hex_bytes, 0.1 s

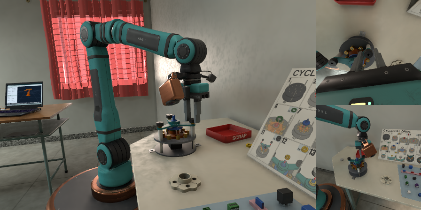R 109 168 674, 0 100 0, 61 0 -79, 32. Camera 282, -1 17 99, 100 6 0

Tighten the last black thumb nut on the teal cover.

8038007FA80780456CB61
